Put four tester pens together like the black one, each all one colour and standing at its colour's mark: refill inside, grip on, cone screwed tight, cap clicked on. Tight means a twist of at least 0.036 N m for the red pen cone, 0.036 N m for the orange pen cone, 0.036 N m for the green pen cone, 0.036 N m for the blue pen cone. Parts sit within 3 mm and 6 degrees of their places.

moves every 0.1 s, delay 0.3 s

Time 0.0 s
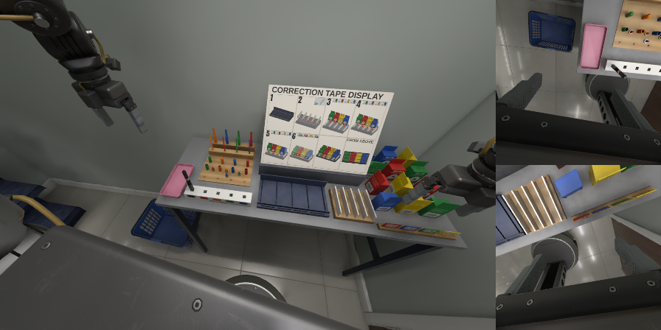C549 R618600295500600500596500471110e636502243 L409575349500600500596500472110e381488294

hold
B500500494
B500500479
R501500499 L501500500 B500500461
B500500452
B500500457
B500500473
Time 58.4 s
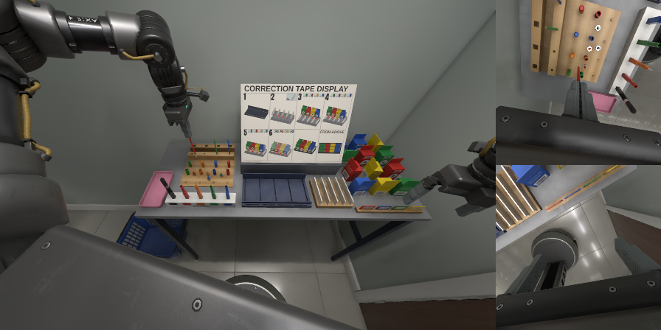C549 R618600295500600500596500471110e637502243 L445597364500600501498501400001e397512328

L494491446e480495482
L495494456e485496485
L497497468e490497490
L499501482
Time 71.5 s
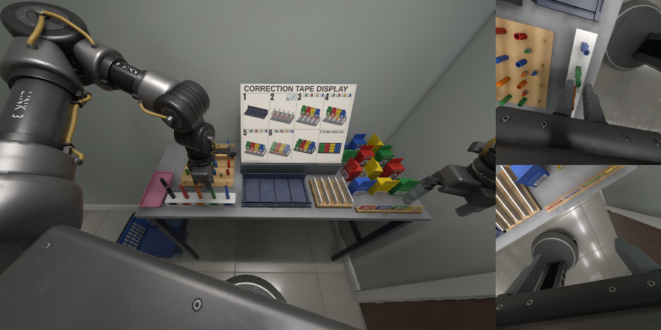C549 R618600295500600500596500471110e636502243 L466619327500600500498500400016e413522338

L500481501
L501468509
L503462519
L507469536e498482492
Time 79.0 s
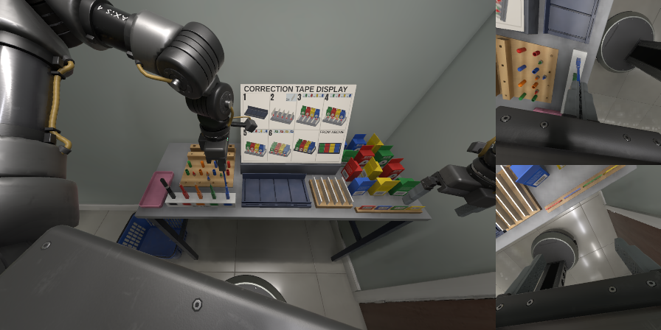C549 R618600295500600500596500471110e636502243 L480598327500600500498500400001e422505332

L500533500
L500526499
L500516500
L500509500
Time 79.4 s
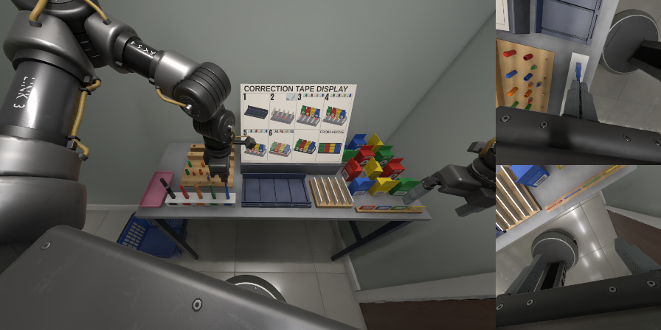C549 R618600295500600500596500471110e636502242 L480612327500600500498500400001e426514337

L500504500
L500502500500500500515
hold
hold
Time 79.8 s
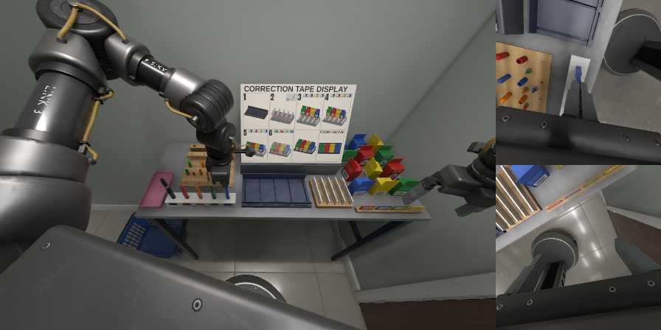C549 R618600295500600500596500471110e636502243 L480619327500600500498500400001e428520340

hold
hold
hold
L500492500500500500509
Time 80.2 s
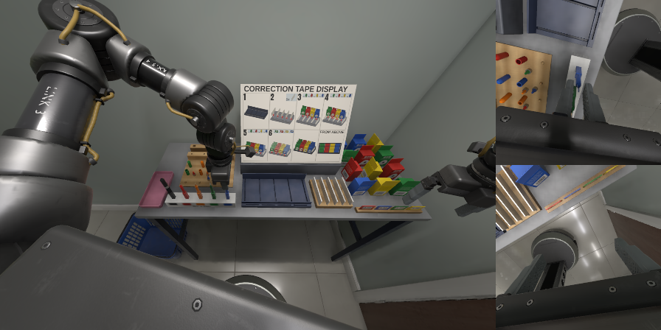C549 R618600295500600500596500471110e636502243 L480619327500600500498500400016e428521340

L499484500
L494472504
L486469509
L472482519
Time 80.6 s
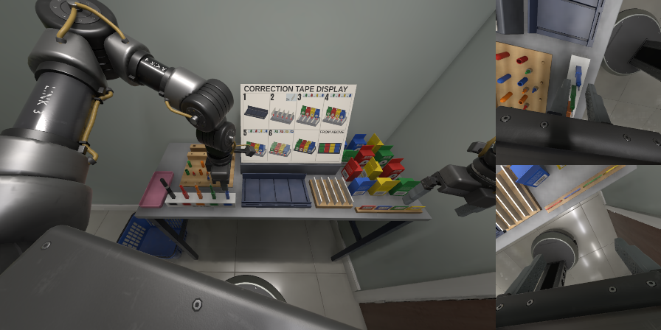C549 R618600295500600500596500471110e636502243 L480617327500600500498500400025e427520340

L461502527e458505492
L455517531500500500500e457515494
L455522532e460519494
L457525530e464522495
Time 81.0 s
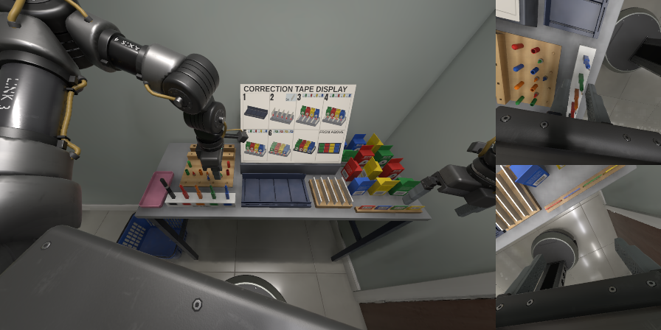C549 R618600295500600500596500471110e636502243 L472609332500600500498500400025e418514337

L458526530e466522494
L459527529e471521494
L459529529e475525495
L461531528e474530495
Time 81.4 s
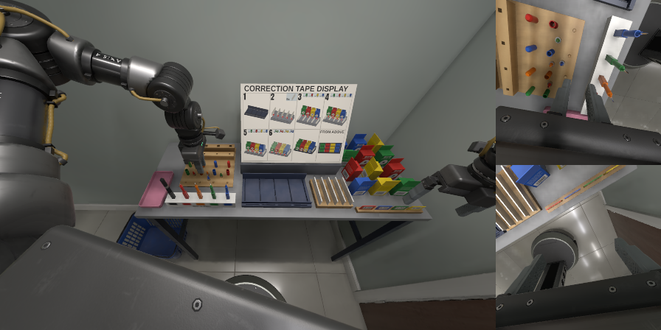C549 R618600295500600500596500471110e636502242 L455617344500600499498499400025e402521334

L463531526e480530496
L470526521
L480518515
L490511508
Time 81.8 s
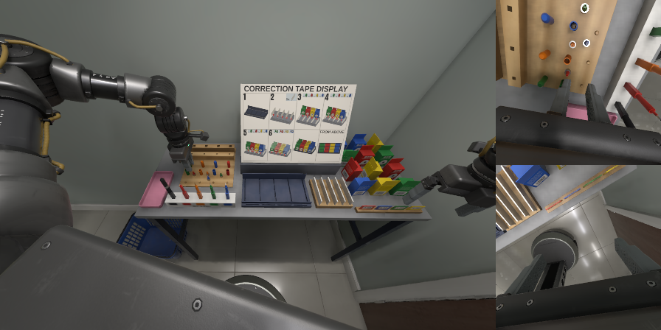C549 R618600295500600500596500471110e636502242 L439629356500600499498499400025e391531332

L496506503
L499503501
hold
hold
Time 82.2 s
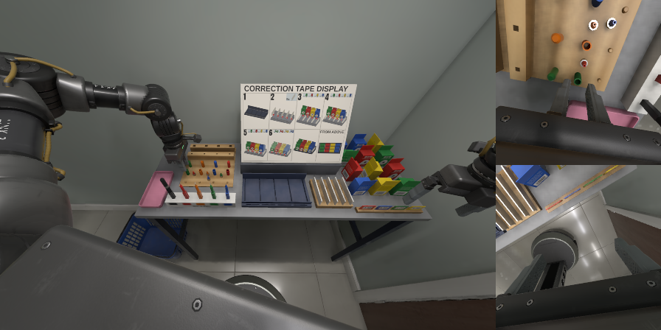C549 R618600295500600500596500471110e636502242 L432636361500600500498500400025e388537331

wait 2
L500505499
L500512499e498512501
L500519500e499517502
L500521500e502518503
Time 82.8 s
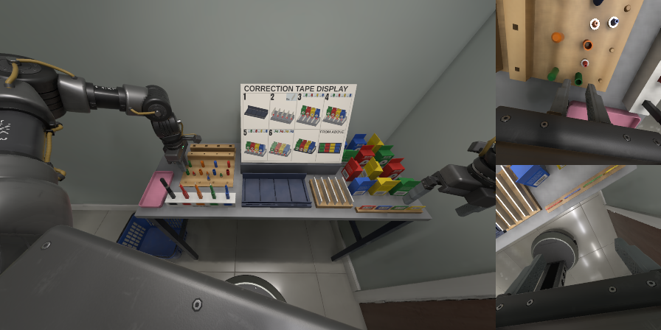C549 R618600295500600500596500471110e636502243 L432636362500600500498500400025e387538331

L500517500
L501509500
L500503500
L500501500
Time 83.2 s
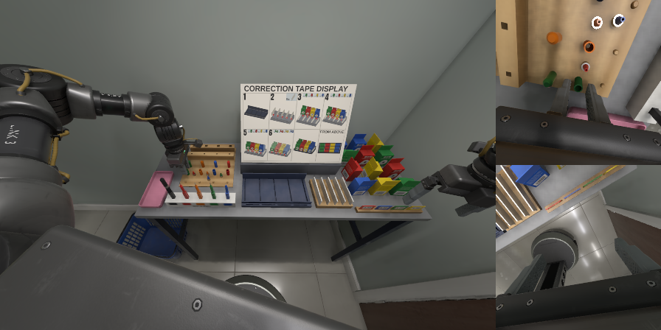C549 R618600295500600500596500471110e636502242 L432643361500600500498500400025e388543332

hold
L500500500500500500475
hold
hold
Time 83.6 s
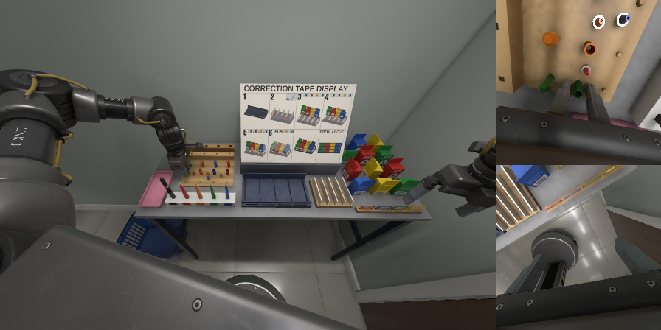C549 R618600295500600500596500471110e636502243 L432645362500600500498500400025e388545332

hold
hold
hold
hold
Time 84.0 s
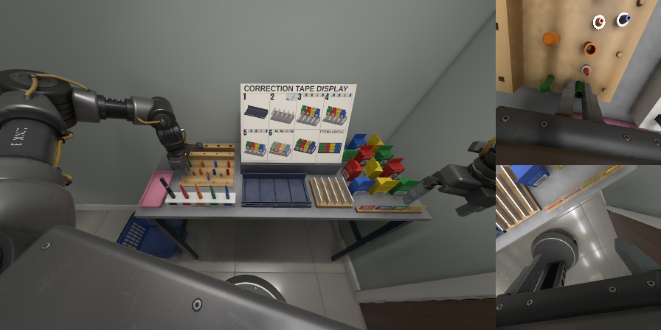C549 R618600295500600500596500471110e636502243 L432645361500600500498500400012e388545332

hold
L500492500
L500482499
L503466498
L507455493
L515452485
L524456476e505472498
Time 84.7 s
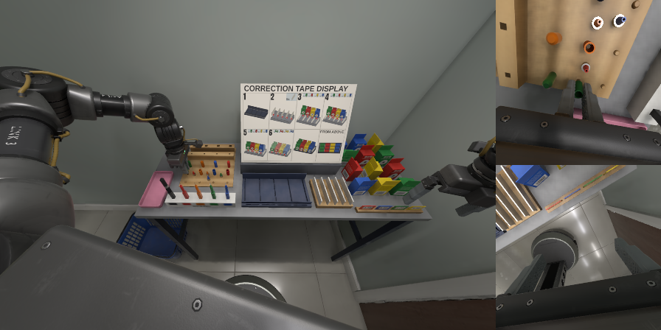C549 R618600295500600500596500471110e636502242 L432641361500600500498500400012e387544332

L532463469e513472502
L537468465e521468504
L539475462e525471506
L540479461e529475508
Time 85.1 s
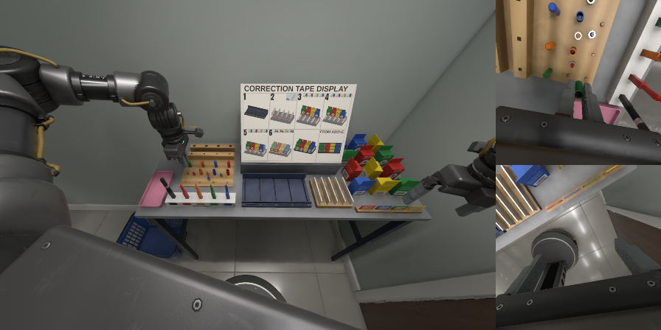C549 R618600295500600500596500471110e636502243 L439623355500600501498501400012e387534330

L541484459e533480510
L540488461e537483510
L534493467
L525498476
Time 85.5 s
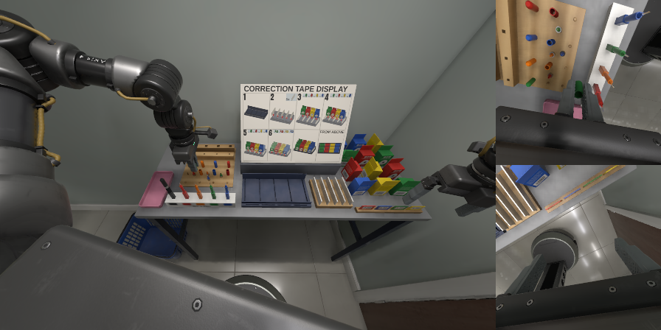C549 R618600295500600500596500471110e636502243 L453613340500600501498501400012e396523332

L515501485
L507503493
hold
hold
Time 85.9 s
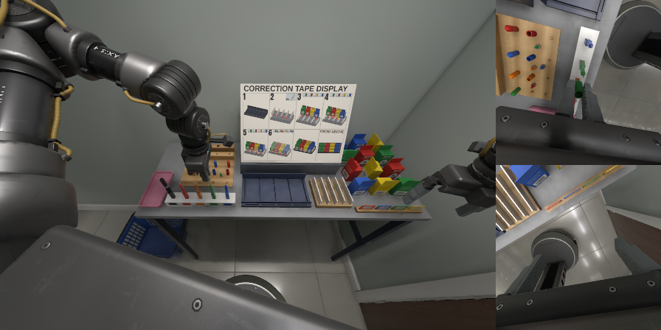C549 R618600295500600500596500471110e636502243 L465610328500600500498500400012e409518335

hold
hold
hold
L500504500
L499508500
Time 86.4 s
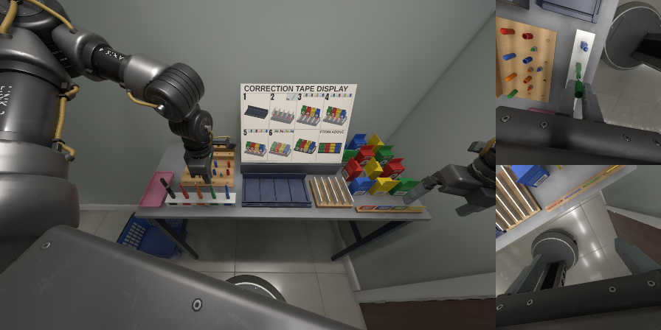C549 R618600295500600500596500471110e636502242 L467611327500600500498500400012e411518336

L499513499
L500515499
L500514500
L500509500
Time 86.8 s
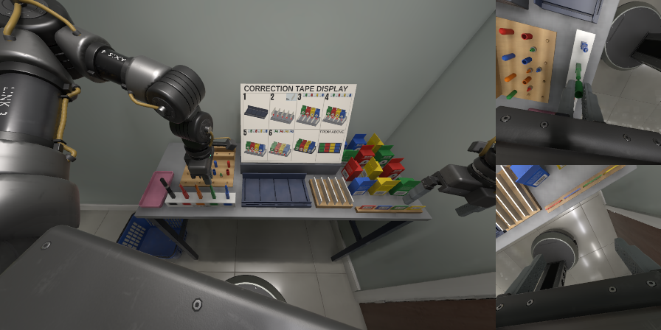C549 R618600295500600500596500471110e636502243 L466613327500600500498500400012e411519337

L500506500
L500505500
hold
hold
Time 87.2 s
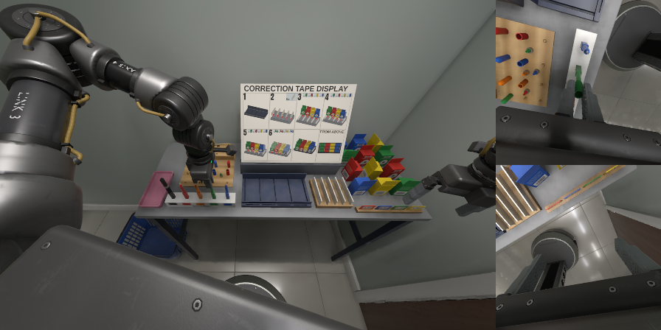C549 R618600295500600500596500471110e636502242 L466618327500600500498500400012e412523338

hold
L500505499
L500511499
L500517500
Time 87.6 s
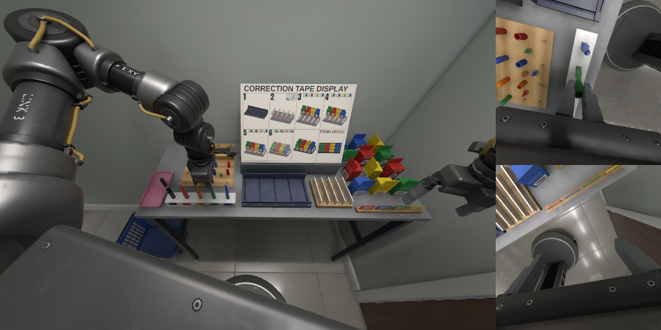C549 R618600295500600500596500471110e636502242 L466619327500600500498500400012e412524339

L500518501
L500514500
L500509499
L500504499
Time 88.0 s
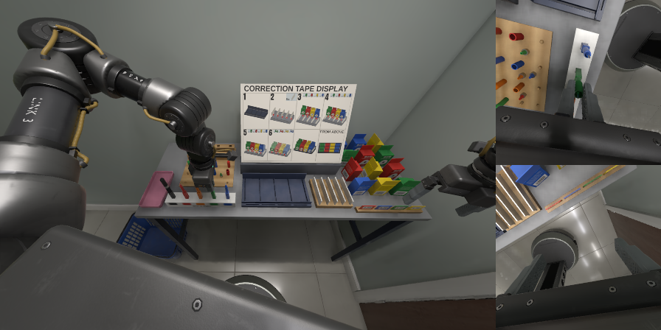C549 R618600295500600500596500471110e636502243 L466624327500600500498500400012e413527340

L500502500500500500513
Le501497500
hold
L500500500
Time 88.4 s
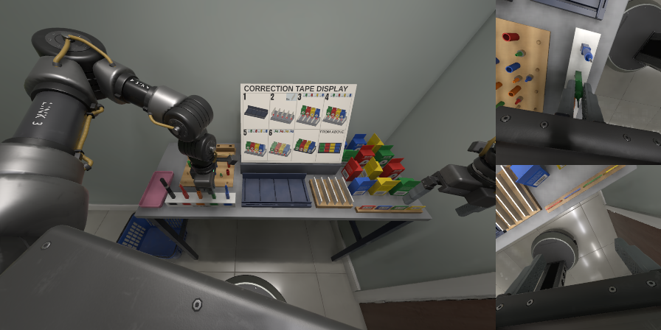C549 R618600295500600500596500471110e636502243 L466627327500600500498500400012e414531341

hold
hold
hold
L500491500
L500481500
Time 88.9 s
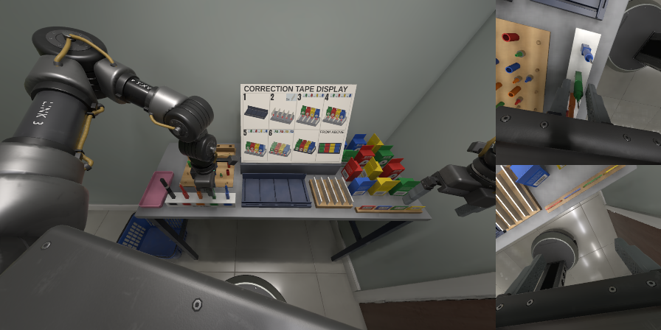C549 R618600295500600500596500471110e636502243 L466628327500600500498500400025e414531341

L500464500
L498454501
L492458513
L484473527e475483485
L477499538
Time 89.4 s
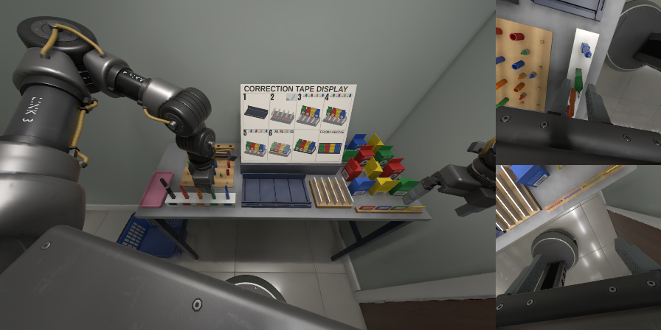C549 R618600295500600500596500471110e636502242 L466621327500600500498500400025e413525339

L474520543
L474535542
L476540541
L478542538
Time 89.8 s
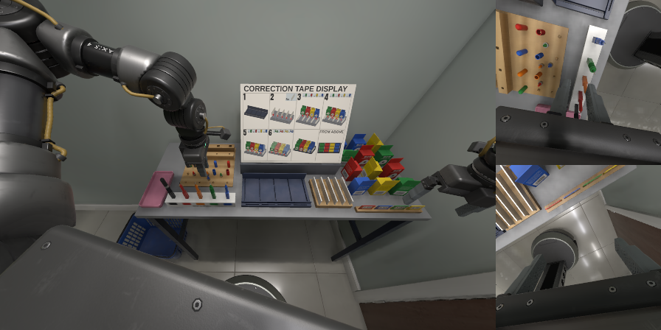C549 R618600295500600500596500471110e636502243 L461609336500600500498500400025e404518334

L479543535
L483537528e497521504
L487529520
L494517511
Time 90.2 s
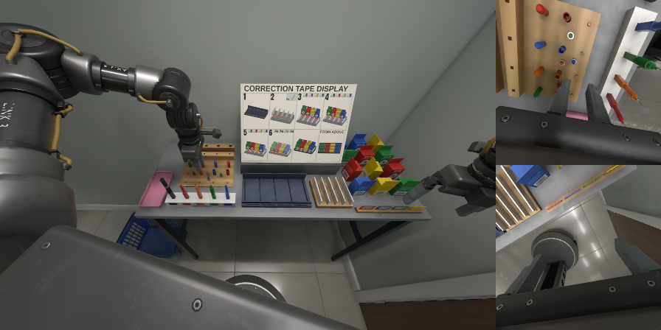C549 R618600295500600500596500471110e636502242 L452623352500600499498499400025e399530335

L498510504
hold
hold
hold
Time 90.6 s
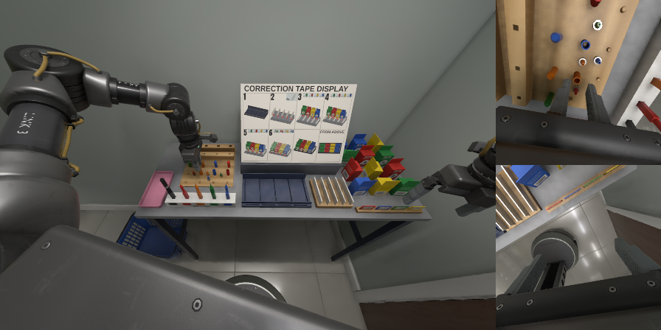C549 R618600295500600500596500471110e636502242 L447635361500600499498499400025e399537337

hold
hold
L500506500
L500513500
L499519500
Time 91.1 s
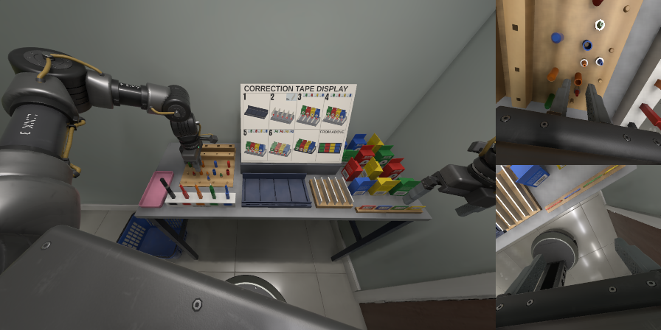C549 R618600295500600500596500471110e636502242 L447636361500600500498500400025e399537337

L499520500
L500517500
L500510500
L500504500
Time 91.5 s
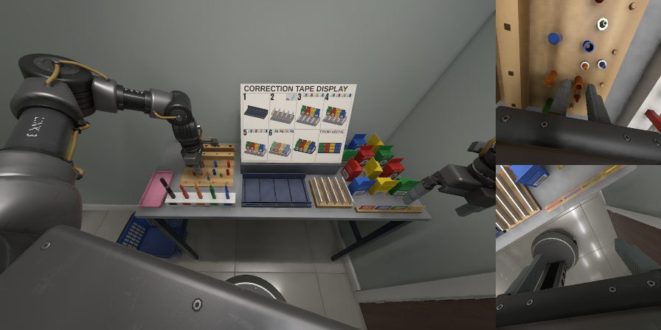C549 R618600295500600500596500471110e636502243 L447642361500600500498500400025e400540338

hold
hold
L500500500500500500475
hold
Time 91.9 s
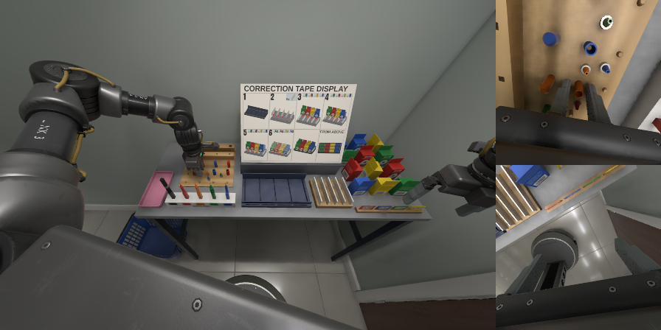C549 R618600295500600500596500471110e636502243 L447645361500600500498500400025e400544339

hold
hold
hold
hold
hold
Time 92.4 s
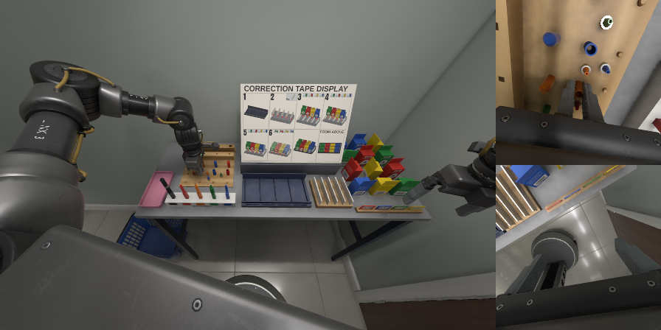C549 R618600295500600500596500471110e636502243 L447645361500600500498500400013e400544339

hold
L500492500
L500482499
L500466497e493476494
L502454493e493469492
L504449483e492467490
L506452472e491470489
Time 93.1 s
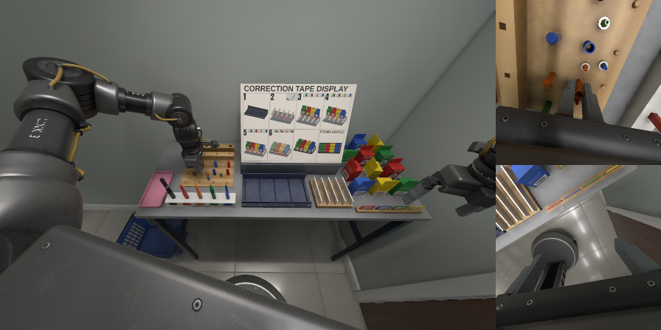C549 R618600295500600500596500471110e636502242 L447641361500600500498500400012e400542338

L508458462
L510465455
L511472450
L511479450
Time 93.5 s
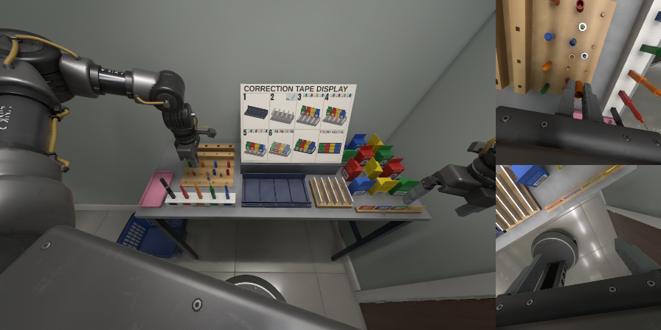C549 R618600295500600500596500471110e636502243 L448622353500600501498501400012e396530334

L509487457e505485497
L507494468
L504500481
L502503490
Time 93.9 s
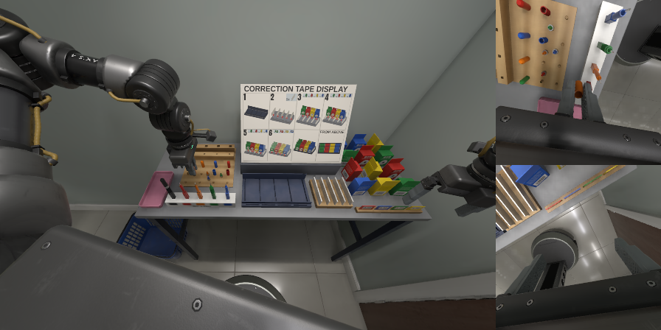C549 R618600295500600500596500471110e636502243 L452612334500600501498501400012e395522331

hold
hold
hold
hold
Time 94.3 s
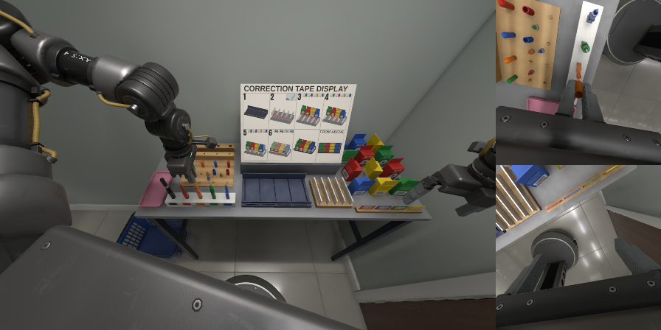C549 R618600295500600500596500471110e636502243 L453611327500600500498500400012e397519331

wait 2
L500504500
L500508500
L500513500
L500515500
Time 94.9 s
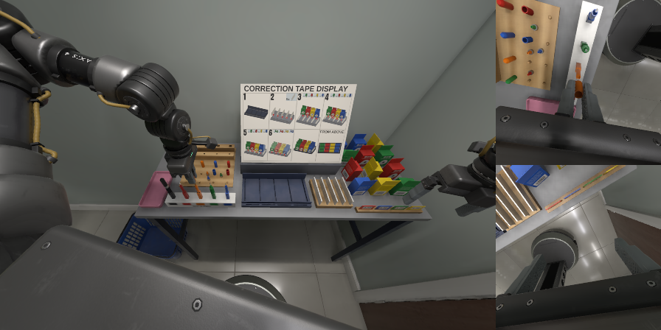C549 R618600295500600500596500471110e636502243 L454611327500600500498500400012e397520331

L500514500
L500510500
L500506500
L500505500
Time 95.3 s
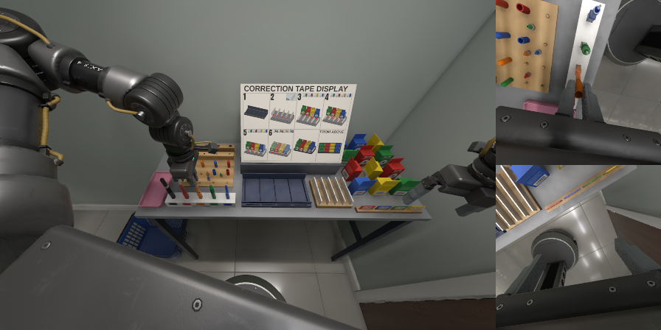C549 R618600295500600500596500471110e636502243 L454616327500600500498500400012e398523333

hold
hold
hold
L500505499
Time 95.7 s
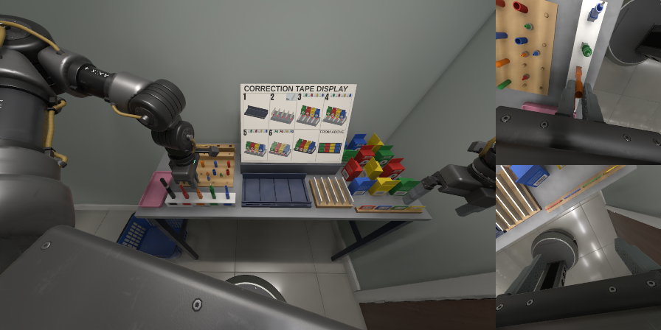C549 R618600295500600500596500471110e636502243 L454619327500600500498500400012e398525334

L500511499
L500517500
L500518501
L500514500
L500508499
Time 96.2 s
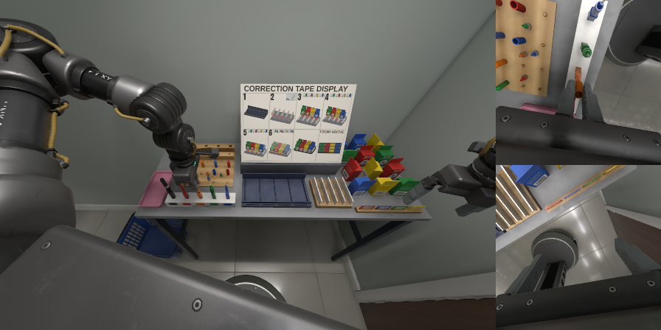C549 R618600295500600500596500471110e636502243 L454621327500600500498500400012e399527335

L500504500
L500502500500500500513
hold
hold
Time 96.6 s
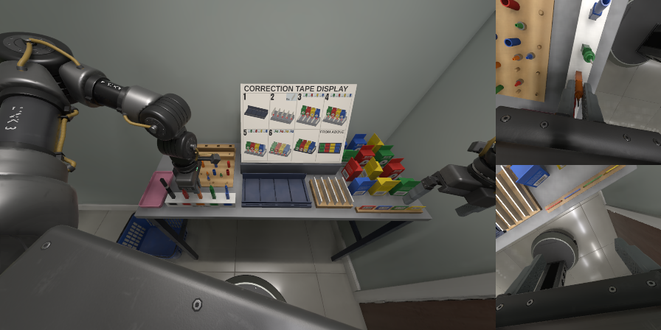C549 R618600295500600500596500471110e636502242 L454627327500600500498500400012e400532336

hold
hold
hold
L499493500
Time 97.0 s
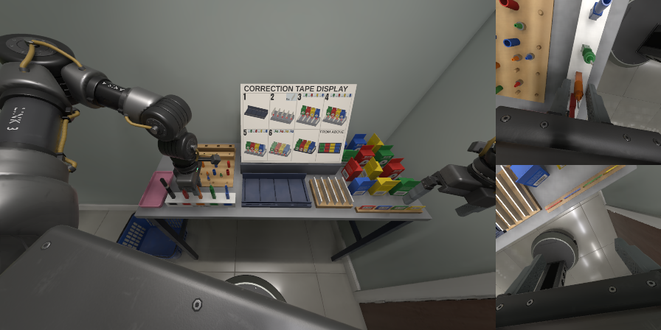C549 R618600295500600500596500471110e636502243 L454627327500600500498500400025e400532336

L499483500e498484495
L500467500e495472490
L501456501e494466486
L503457512
L507469525
L509496537500500500500
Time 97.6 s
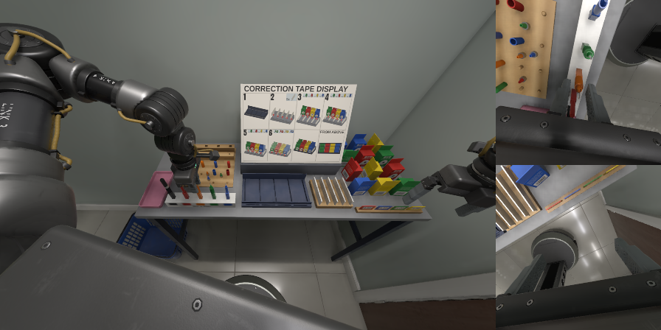C549 R618600295500600500596500471110e636502242 L454621327500600500498500400025e399527334

L510520544
L509536544
L509541542e520525517
L509543538e522526516
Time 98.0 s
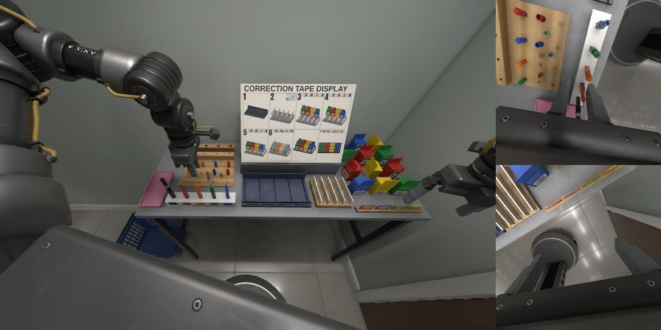C549 R618599295500600500596500471110e636502243 L456609336500600500498500400025e399519332

L508542534e521526514
L506536526
L504527519
L502517510
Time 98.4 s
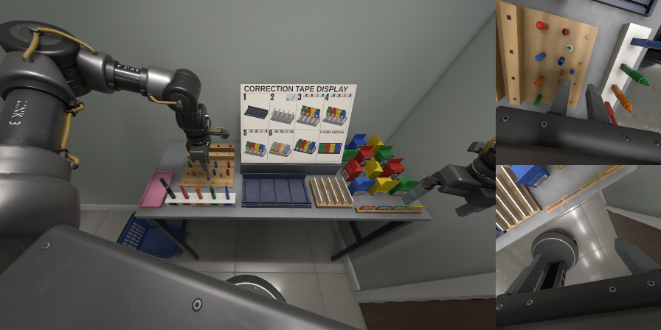C549 R618600295500600500596500471110e636502242 L460624352500600499498499400025e407529338

L501510504
hold
L500501500
hold
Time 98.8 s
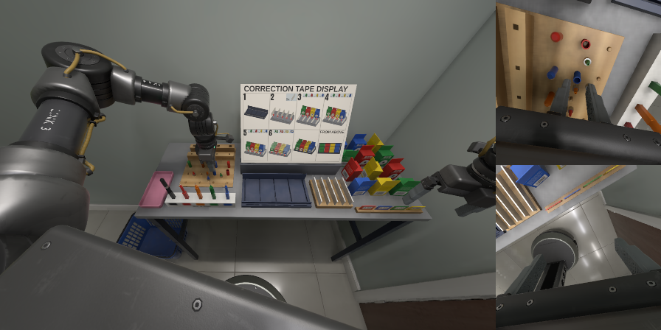C549 R618600295500600500596500471110e636502242 L462636360500600499498499400025e412537341

hold
hold
hold
L500506500
L500512500
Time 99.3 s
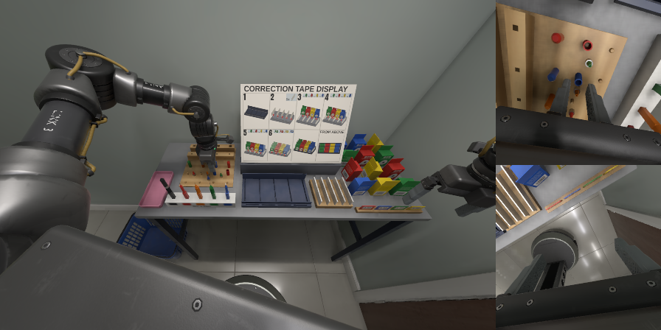C549 R618600295500600500596500471110e636502243 L462637361500600500498500400025e412538342

L500519500
L500520500
L500517499
L500510500
L500504500
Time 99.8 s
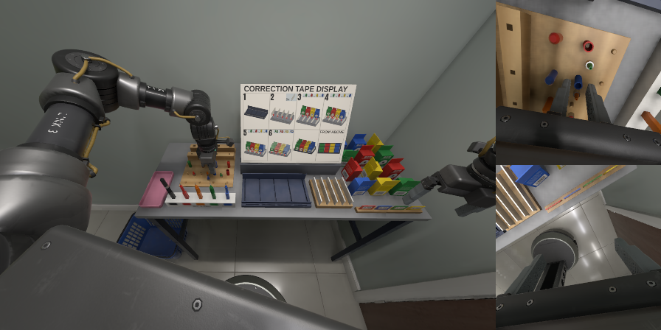C549 R618600295500600500596500471110e636502243 L462641361500600500498500400025e412540342

hold
hold
L500500500500500500475
hold
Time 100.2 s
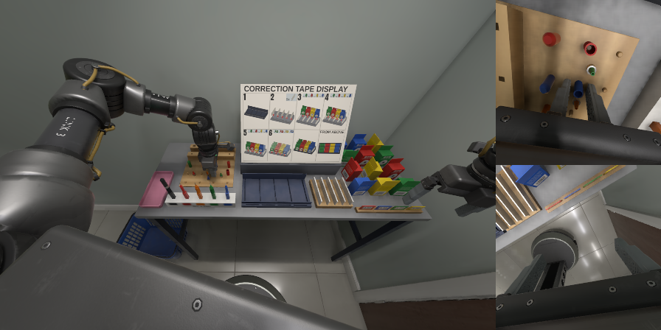C549 R618600295500600500596500471110e636502243 L462646361500600500498500400025e413544343

hold
hold
hold
hold
